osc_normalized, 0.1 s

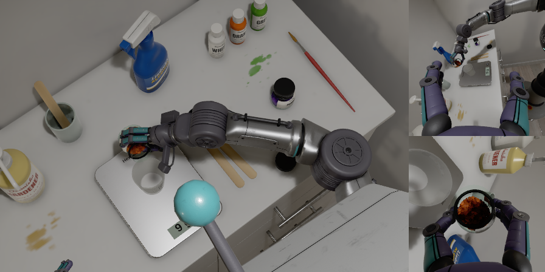R 501 -27 138, 50 61 -62, 39 48 79, 42, tips 0 -29 96, 8 23 97, -8 25 97. L 292 170 318, 23 -89 -39, -90 -4 -43, 83, tips 0 50 96, 8 -49 97, -8 -49 97. Camera 99 83 1211, 30 -19 -94, -60 -80 -2

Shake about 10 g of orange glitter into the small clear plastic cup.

[0.002, 0.007, -0.009, -0.047, -0.066, 0.056, 0.35, 0.000, 0.000, 0.000, 0.000, 0.000, 0.000, 0.000, 0.000, 0.000, 0.000, 0.000, 0.000, 0.000, 0.000, 0.000, -1.00, 0.000, 0.000, 0.000, 0.000, 0.000, 0.000, 0.000, 0.000, 0.000]
